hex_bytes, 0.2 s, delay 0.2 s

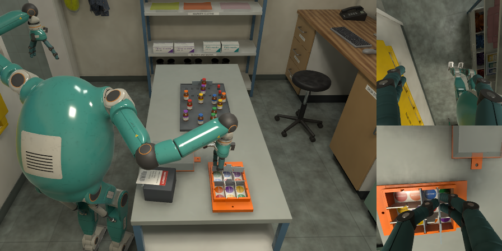R 121 842 835, -8 99 8, -2 -8 100, 0, tips 0 -8 145, 12 7 146, -12 7 147. L -785 646 1481, 0 100 0, 97 0 -24, 126, tips 0 75 145, 12 -74 147, -12 -74 147. Base. Camera 1772, 0 61 80, 100 0 0

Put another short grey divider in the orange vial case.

7EE7EE842800800800FEE800800800800800800800800800800800800800800800000800800800800800800800800800800800800
